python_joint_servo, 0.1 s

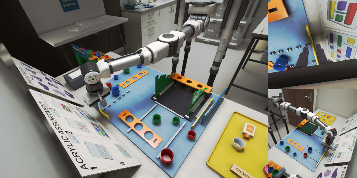R joints -2 89 88 31 -97 -86 69, 928 -201 71, -2 -18 -98, 99 -14 0, 24. Torso joints 671. Base. Camera 1145 234 554, -56 -51 -66, -61 79 -9
arm.servo_j([-0.043, 1.546, 1.539, 0.547, -1.697, -1.503, 1.210])
arm.gripper.move(0.024)
torso.move(0.671)
base.move(0.000, 0.000, 0.000)

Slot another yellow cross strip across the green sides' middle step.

arm.servo_j([-0.024, 1.534, 1.597, 0.519, -1.743, -1.467, 1.225])
torso.move(0.668)
